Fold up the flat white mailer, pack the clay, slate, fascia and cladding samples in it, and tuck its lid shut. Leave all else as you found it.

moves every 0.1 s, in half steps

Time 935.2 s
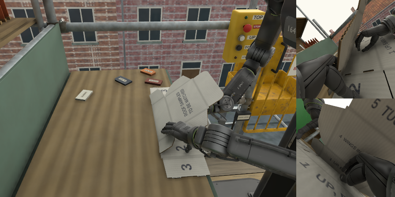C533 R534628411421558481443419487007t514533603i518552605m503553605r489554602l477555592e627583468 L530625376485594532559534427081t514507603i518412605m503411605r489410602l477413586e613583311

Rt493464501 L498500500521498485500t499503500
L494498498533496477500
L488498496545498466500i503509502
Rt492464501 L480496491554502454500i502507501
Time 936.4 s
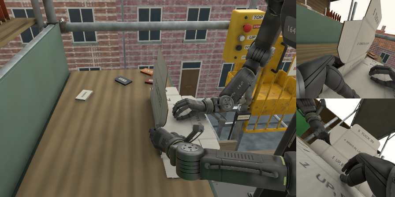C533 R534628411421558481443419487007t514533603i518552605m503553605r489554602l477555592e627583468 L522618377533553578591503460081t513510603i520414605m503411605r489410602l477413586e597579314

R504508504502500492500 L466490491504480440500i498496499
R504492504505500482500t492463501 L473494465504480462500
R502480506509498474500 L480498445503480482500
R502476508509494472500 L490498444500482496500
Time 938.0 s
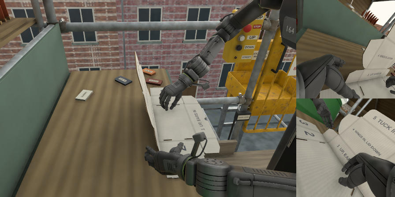C533 R526625422476596487417473451015t512525605i518552605m503553605r489554602l477555592e597562496 L517614357506542591598480503081t513510603i518410604m503411605r489410602l477413586e610579302

R500498502
hold
R502498498500500500500
hold
hold
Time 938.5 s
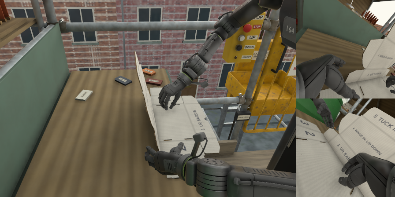C533 R526625423480597487417476449015t513526605i518552605m503553605r489554602l477555592e595560497 L517614357506542591598480503081t513510603i518410604m503411605r489410602l477413586e610579302

R502500500
hold
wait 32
R493502482 L512498502486512507500t500493501i500506501m500503500r500503500l500503501
R483504465 L524496507469524513500t500487501i500512501m500508500r500509500l500507503
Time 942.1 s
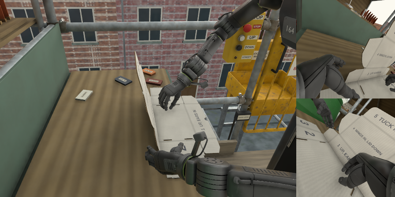C533 R525625422480597487417476449015t513526605i518552605m503553605r489554602l477555592e595561496 L517614357506543590598480503081t513509604i518412605m503411605r489410602l477414587e610579302

R476506451 L536492509453536522500t500485501i500515501m500512500r500512500l500511505
R474506449 L544492512445544526500t500487500i500512500m500512500r500511500l500512503
R480510457 L549492514439548528500t500495500i500505500m500512500r500511500l500505501
R485514467 L551492516437548527500t500495500i500505500m500506500r500510500l500504500
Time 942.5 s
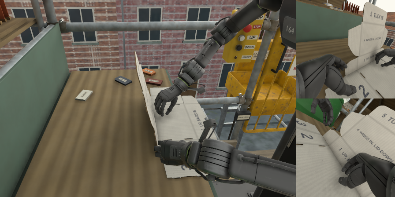C533 R521627414480597487417476449015t513526605i518552605m503553605r489554602l477555592e591565490 L525614358518572566598492481053t513493604i518428605m503427605r490427602l477428592e609575296

R493522482 L551492516437548529500i500504500m500505500r500505500
R498524492 L553494518437550529500t500495500i500502500m500500499r500503500
R500518498 L553494518437550529500t500487499i500505500m500503500
L553496520437548527500t500498500i500501500m500501500
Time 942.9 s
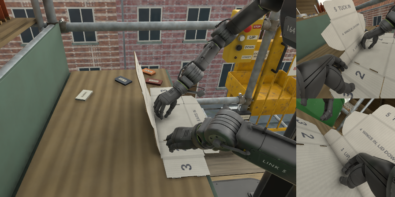C533 R521628412479597487417476449012t512528604i518552605m503553605r489554602l477555592e590567487 L534614360518594530590497456040t513484604i518433605m503430605r490431602l477430592e607572293

L561502529439542530500t500503500m500502500
L572506541445528532500
Rt502497501 L588514562463500535500m500501500
Rt502496501 L599516580485470535500
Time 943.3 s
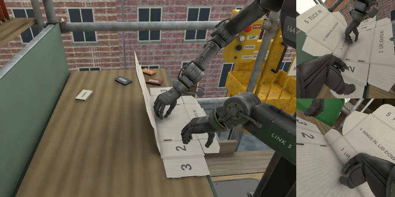C533 R520628412480597487417476449012t512528603i518552605m503553605r489554602l477555592e590567487 L546616367502600500585498447045t513489604i518432605m503432605r490431602l477430592e609574295

Rt502496502 L604520594503448536500
L604522598512440539500
Rt502495502 L596528602516440545500e657546621
L584538604518448551500e645526622
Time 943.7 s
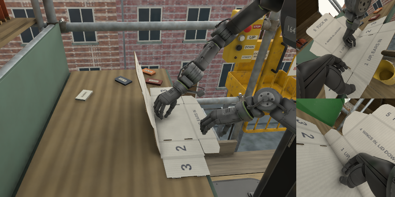C533 R521628412480597487417476449012t512528604i518552605m503553605r489554602l477555592e590567487 L562620383479598502595521478045t513489604i518432605m503432605r490431602l477430592e632585311

Rt502494502 L558550600518464561500e606512608
L530560597515482567500e554508592
Rt502493502 L503560584511496565500
L481554567508504554500
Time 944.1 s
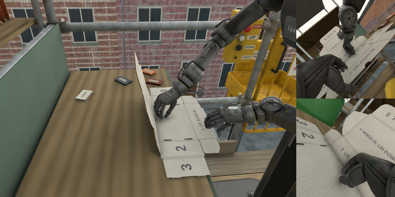C533 R521628412479597487417476449012t512528604i518552605m503553605r489554602l477555592e590567487 L565629398446584505583555492045t513489604i518432605m503432605r490431602l477430592e644587328

Rt503492502 L458536540505504536500
Rt503491502 L447514518
L454484502502502504500
L470458497
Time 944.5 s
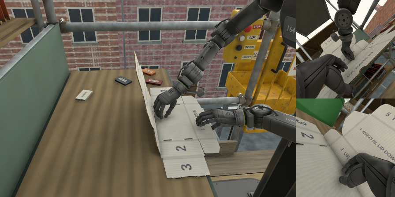C533 R520628412480597487417476449013t513528604i518552605m503553605r489554602l477555592e590567487 L558630402436577507576564491046t513491604i518432605m503432605r490431602l477430592e637589333

Rt502491502 L484448495500502496500
L486446495500502494500
Rt502490502 L480450497498502494500t499495500
R500516498 L474452497498502494500
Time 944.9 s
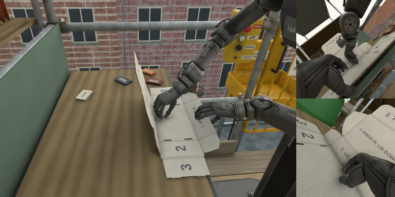C533 R520628412479597487417476449013t513528604i518552605m503553605r489554602l477555592e590567487 L556622402439579507578562490049t513494604i518432605m503432605r490431602l477430592e639588332

Rt502489502 L468454497498502492500t499493500
L464458497500502492500t499492500
L456464494498504490500
Rt503488502 L452472494498506488500t499490500
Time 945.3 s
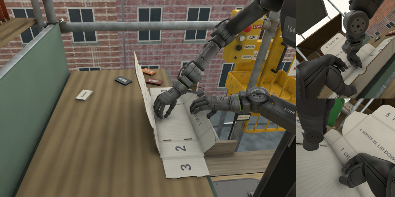C533 R520628412479597487417476449012t513528604i518552605m503553605r489554602l477555592e590567487 L550615402443582508581558489050t513494604i518432605m503432605r490431602l477430592e637589333

L446478496499508486500t499489500
L444486496499510484500t499488500
Rt503487502 L442494496497510484500t499488499e438502495
L442502496497510484500t499488499e436500493
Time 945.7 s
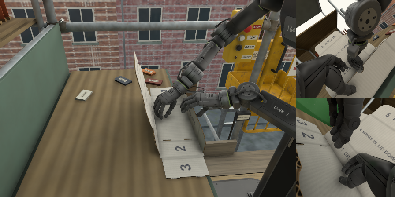C533 R520628412479597487417476449013t513528604i518552605m503553605r489554602l477555592e590567487 L542614401451587509585550484047t513492605i518432605m503432605r490431602l477430592e630589333

L444510496497510484500e436498493
Rt503486503 L448516496497510482500t499489499e438496495
L454522496497510482500e442494496
L458524498497508484500e446494496
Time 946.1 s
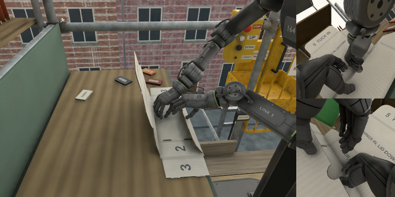C533 R520628412479597487417476449013t512527604i518552605m503553605r489554602l477555592e590567487 L535616401459591510588542478044t513488604i518432605m503432605r490431602l477430592e620589332

L466526497497508486500e456494496
L476524497496506490500
Rt503485502 L484522495t499493499
L490526496t499493499
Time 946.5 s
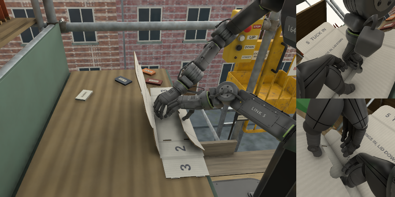C533 R520628412479597487417475449012t512528604i518552605m503553605r489554602l477555592e590568487 L532618401466593510590536474043t513488604i518432605m503432605r490431602l477430592e614588331

Rt504484502 L492528496
L492528496500500500500t499494500
Lt500495501
Lt500497501
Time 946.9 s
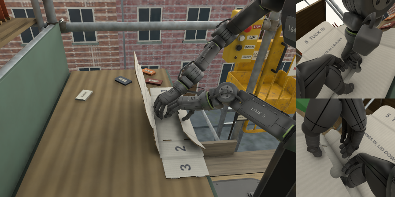C533 R520628412479597487417475449012t512528604i518552605m503553605r489554602l477555592e590568487 L532619401466594510590535474041t511485604i518432605m503432605r490431602l477430592e614588332

Rt504483502 Lt501498501
Rt505483502 Lt501499501
Lt501500501
Rt505483503 Lt501501501
Lt502502501
hold
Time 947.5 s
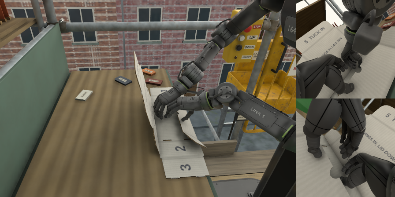C533 R520628412479597487417475449013t512527604i518552605m503553605r489554602l477555592e590568487 L532619401466594510590535474041t512486604i518432605m503432605r490431602l477430592e614588332

Lt502503501
Lt502504501
Rt506482502
Lt502505501
Lt503506501
hold
L494518496t503507501
L492512496
L496504496500498504500t503507501
L500494496502496506500t503507501
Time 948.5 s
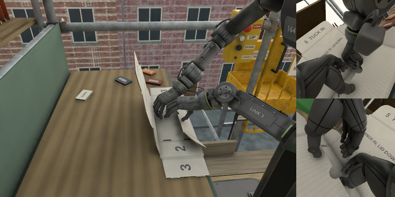C533 R520628412479597487417475449014t513527604i518552605m503553605r489554602l477555592e590568487 L531619401466594510590535474045t513490605i518432605m503432605r490431602l477430592e614588332

L512484494504494510500t502505501
L526478497505492516500t500502500
L540476498505490520500t499500500
L552478498505488520500t498498500
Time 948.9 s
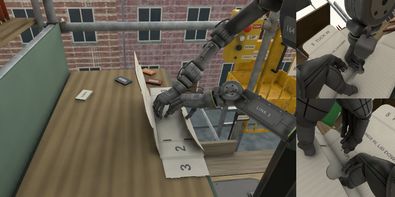C533 R520628412479597487417476449014t513526604i518552605m503553605r489554602l477555592e590567487 L534615401459591510588542478050t515495605i518432605m503432605r490431602l477430592e620589332

Rt505484502 L558484498505488520500t498497500e568504503
L560492500503488518500t498496500e566502503
L558500500503490516500t498496499
Rt504485503 L556506502503492516500t498496499
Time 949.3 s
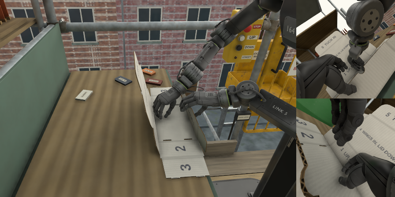C533 R520628412479597487417476449014t513526604i518552605m503553605r489554602l477555592e590567487 L543612401449586509584552485047t513491605i518432605m503432605r490431602l477430592e630589333

L546508502502494512500
Lt500499500
hold
hold
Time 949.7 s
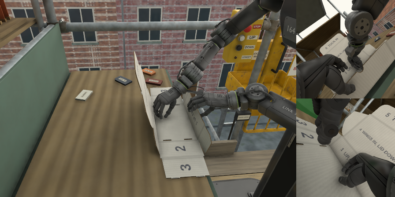C533 R520628412479597487417476449013t513527605i518552605m503553605r489554602l477555592e590567487 L549613402444583508582556487045t513489604i518432605m503432605r490431602l477430592e636589333

L500502498
hold
Rt504484502
Rt503484502
L498502498
L498504496
hold
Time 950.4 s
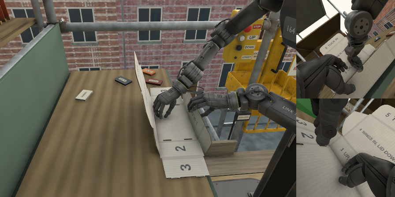C533 R520628412479597487417476449014t513527605i518552605m503553605r489554602l477555592e590567487 L549614402444583508582556487045t513489605i518432605m503432605r490431602l477430592e636589333

hold
hold
R504484498t503482501i500503500m500502500r500502500l500502500 L507476478t500503500i500498500m500498500r500498500l500498500
R506448498t503475500i500508500m500508500r500508500l500508500 L514452457500500498500t500508500i500492500m500492500r500492500l500493499
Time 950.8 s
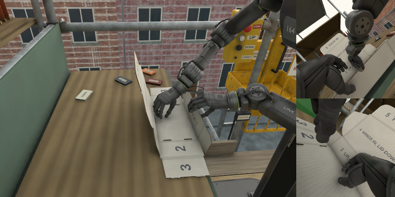C533 R520627412480597487417476449023t515519606i518554605m503554605r489555602l477556592e590567487 L549612400445583508582556487047t513490605i518431605m503431605r490430602l477428592e636589332

R510410498t502469498i500513500m500513500r500513500l500512500 L517436429502504490500t500509500i500491500m500491500r500491500l500492499
R518386501502500500500t498487498i500515500m500515500r501511500l500514500 L512436414503508478500m500494500e494486412
R542396508504502492500t497502499r500510500l500510500 L498458406504516462500e456480394
R567420517509506482500t497508500r500506500 L480482407504524448500e419474385
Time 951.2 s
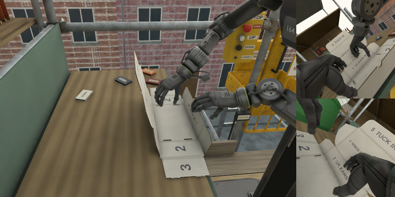C533 R523612413480597488417477450056t514501604i518569606m503569605r490567602l477571592e589561493 L551604388454588511587547485062t513498605i518423605m503423605r490422602l477423591e636587319

R593454524513508475500t499507500l500502500 L468502409504530440500e399462382
R609480528517510469500 L466508411507532434500e391450383
R609508528517508469500 L466508411507532432500e392436393
R597534526515508473500 L466508411507530432500e398430408
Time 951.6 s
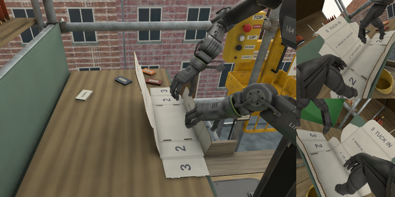C533 R541608418497600498412496453051t513507604i518570605m503571605r489571602l477573592e591556499 L546606372495598519594511468063t513498605i518423605m503423605r490422602l477423591e620580300

R565568517511506480500 L460510408507528432500
R532590509e513524487 L450514408507528434500
R502592502 L430516413508522446500
R484580499 L409518424508516462500
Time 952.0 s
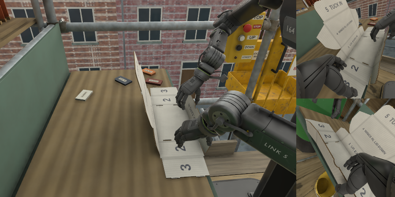C533 R546621420503600502411504455050t513508604i518570605m503571605r489571602l477573592e594558498 L538608357532593521587481454063t513498605i518423605m503423605r490422602l477423591e604569290

R478558497 L402518440505508478500
R478540499 L410516456
R484530499 L439510473
R492526500
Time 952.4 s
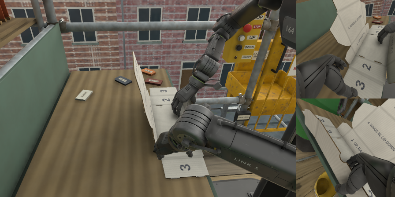C533 R542628419504600502411504455051t513507604i518570605m503571605r489571602l477573592e593562495 L524611350539590522584475451063t513498605i518423605m503423605r490422602l477423591e593566293

R498518500t499501501 L490502496
hold
hold
hold
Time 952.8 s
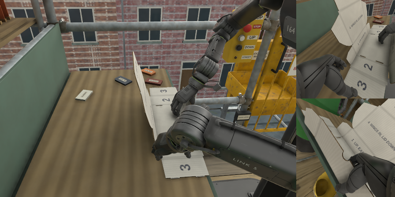C533 R542629419502600501411502455049t512508605i517569605m503570605r489571602l477573592e594562494 L524611349538590521584476452063t513498605i518423605m503423605r490422602l477423591e592566294

Ri500502500
Rm500501501
hold
Rt501500499
L502498502
Ri501503500m501502501
Ri501504501
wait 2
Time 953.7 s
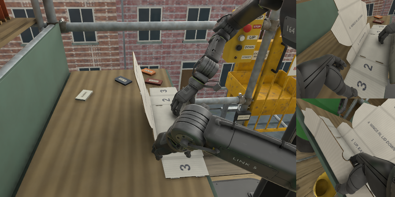C533 R542629419502600501411502455049t513508604i518569606m504570605r489571602l477573592e594563494 L524611350538590521584476452063t513498605i518423605m503423605r490422602l477423591e592566294

Rm500503501 L478522497
Ri500505500 L454544498
Rt499500501 L440562506
L441562516
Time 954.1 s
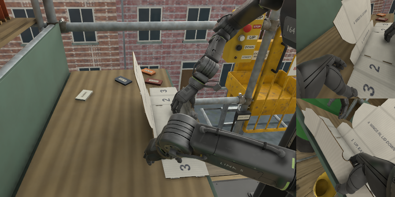C533 R542629419502600501411502455050t513508604i517569606m503570605r489571602l477573592e594563494 L517618350539590522584475452063t513498605i518423605m503423605r490422602l477423591e588567299

L463550534
Ri501506500 L482534551
L504522558
Rm500503501 L516514557
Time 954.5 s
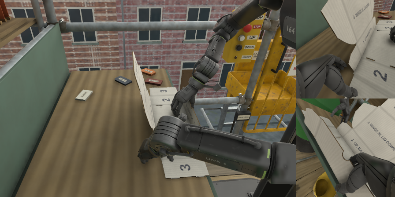C533 R542629419502600501411502455050t512508605i518570605m504570605r489571602l477573592e594562494 L514624358538590521584475452063t513498605i518423605m503423605r490422602l477423591e584568307

L532504539
L545494526
Rt500500499 L551488514
Ri500506499 L555488516
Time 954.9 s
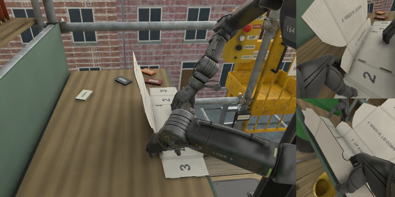C533 R542629419502600501411502455050t512508605i518570605m504571605r489571602l477573592e594562494 L520623362538590521584476452063t513498605i518423605m503423605r490422602l477423591e588570306

L555488526500502506500
Ri500506500 L554488538497504516500
Rt501500500i500503500m500504502 L548492544493508534500
Ri500501500 L538494548490512548500i501502500
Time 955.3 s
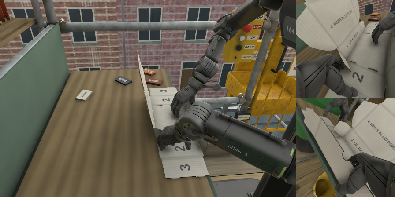C533 R542629419502600501411502455052t513508604i518575605m503570605r489571602l477573592e594563494 L529621368527595518585484451063t513498605i517422605m503423605r490422602l477423591e594573303

L526498547490514560500
Ri500499501 L514500551491512564500
Ri500496501m500505502 L496498556492510558500
Rt500501501 L479498561494506546500
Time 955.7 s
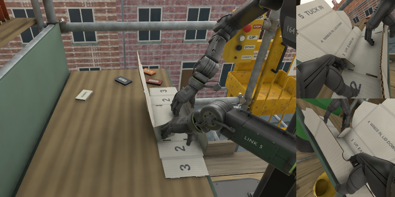C533 R542629419502600501411502455052t513508604i518575606m503570605r489571602l477573592e594563494 L530622375499599512584507446062t513499605i518424605m503423605r490422602l477423591e602578304

Ri500495500 L460498558497504530500
Ri500494500 L450504552
Rt500504500i500499500m500500501r500497500l500496500 L448508540i500499500
Rt500509499i500498500m500498500 L457510528m500498500
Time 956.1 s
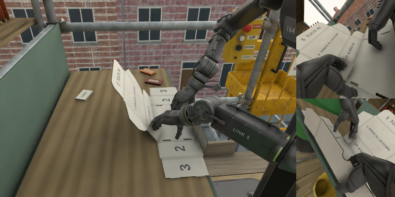C533 R542629419502600501411502455049t513510605i518573605m503569605r489569602l477570592e594563494 L521622384486599510581517444062t513499605i518424605m503424605r490423602l477423591e599580313

Rt500508499i500499500 L473506515
Rt500507499i500497500m500496500r500497500l500498500 L488504508m500499500
Ri500496500m500495500r500496500l500497500
Rt500502500i500497500m500496500 L500500500
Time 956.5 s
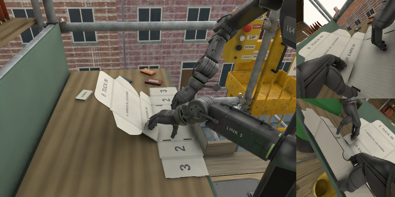C533 R541629419502600501411502455042t513515604i518573605m503568605r489565602l477567592e594563494 L518623386486599510581517444063t513499605i518423605m503423605r490424602l477423591e596579316

Rt500501500i500498500
Rt499500500 Lr500497499
Rt500499500i500499500
Rm500499500
Rt500499500
Lr500498500
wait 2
Rt500499500 L522492501r500498501
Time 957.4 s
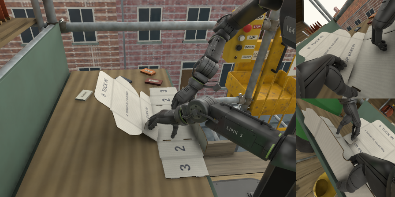C533 R541629419502600501411502455044t513514604i518573605m503567605r489564602l477566592e594563494 L518623386486599510581517444063t513499605i518423605m503423605r490422602l477423591e596579316

L542480502
L552456498
L548432490r500501500
L531418473500502502500r500502500
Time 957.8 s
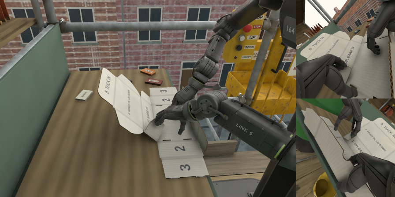C533 R542629419502600501411502455045t513513604i518573605m503567605r489564602l477566592e594563494 L525617386486598510581517444063t513499605i518423605m503423605r490421602l477423591e601580313

L512416450
L479434421502506504500
L452456398504508504500
L433472381506510506500
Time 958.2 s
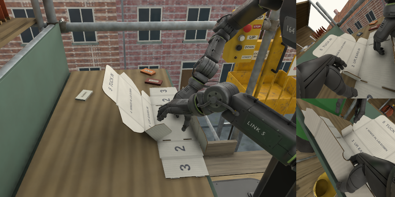C533 R542629419502600501411502455045t513513604i518573605m503567605r489564602l477566592e594563494 L524606375484598511579519442063t513499605i518423605m503423605r490422602l477423591e600575302

L425480377506508506500
L415482382506508508500
L404486396506506506500
L393492424504504504500
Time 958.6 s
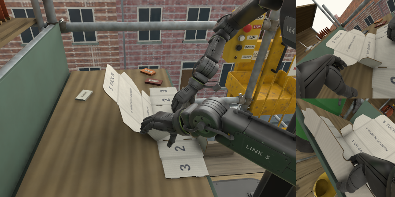C533 R541629419502600501411502455045t513513604i518573605m503567605r489564602l477566592e594563494 L510603356481597515575524439063t513499605i518423605m503423605r490422602l477423591e596566291

L388496451
L387500477
L394502498500500502500
L425504525
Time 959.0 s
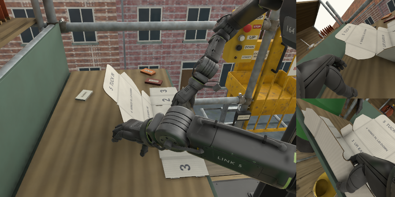C533 R541629419502600501411502455045t513513604i518573605m503567605r489564602l477566592e594563494 L494603349481597517575525438063t513499605i518423605m503423605r490422602l477423591e584561296

L460504552
L489504572e474502541
L505504574
L528498559
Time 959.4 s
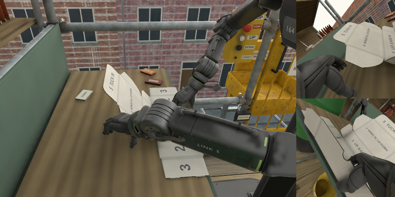C533 R541629419502600501411502455045t513513604i518573605m503567605r489564602l477566592e594563494 L486604358481597516574525438063t513499605i518423605m503423605r490422602l477423591e578561304

L548492540
L567488523
L576486511
L580484509
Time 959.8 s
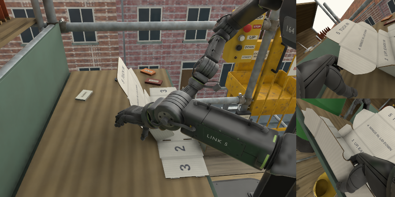C533 R541629419502600501411502455045t513513604i518573605m503567605r489564602l477566592e594563494 L494602363480597516574526438063t513499605i518423605m503423605r490422602l477423591e583564301

L578484507
L578484507
L578484507
L578484507
